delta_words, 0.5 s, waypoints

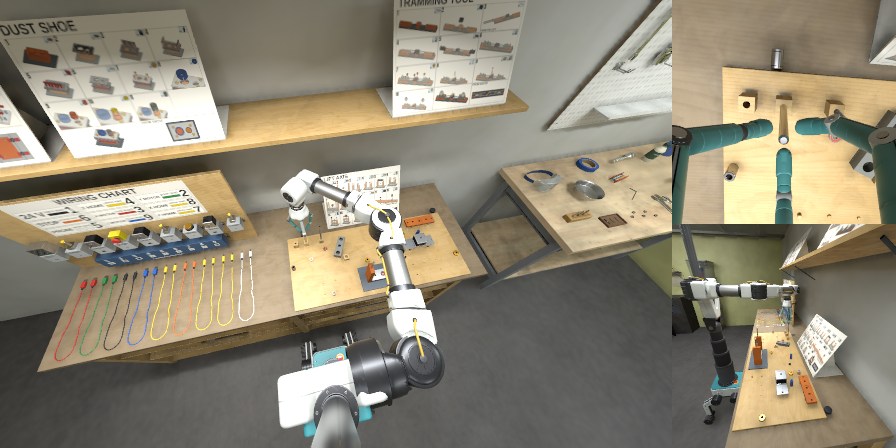R -159 933 556, 0 100 0, 97 0 -23, 24, tips 0 -19 199, 16 9 199, -16 9 199. Base. Camera 1085, 0 84 54, 100 0 0

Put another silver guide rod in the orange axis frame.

R down 2 near 1 close 14t500509500i494496500m504498500 B500500500
